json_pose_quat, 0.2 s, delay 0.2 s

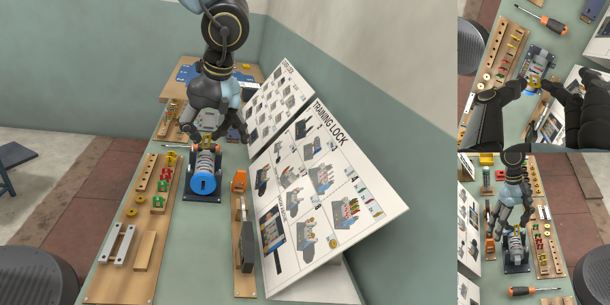R 737 4 167, -2 25 -97, 98 20 3, 24, tips 0 -25 175, 30 95 176, 0 23 177, -30 97 176. Camera 637 -551 487, 24 80 -54, 97 -21 12
{"arm": {"position": [0.737, 0.004, 0.167], "rotation": [0.086, -0.625, -0.770, -0.092], "gripper": 0.024, "thumb": [0.000, -0.025, 0.175], "index": [0.030, 0.095, 0.176], "middle": [0.000, 0.023, 0.177], "ring": [-0.030, 0.097, 0.176]}}

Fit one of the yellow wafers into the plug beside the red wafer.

{"arm": {"position": [0.737, 0.003, 0.133], "rotation": [0.078, -0.759, -0.635, -0.122], "gripper": 0.009, "thumb": [0.000, -0.014, 0.171], "middle": [0.000, 0.007, 0.172]}}
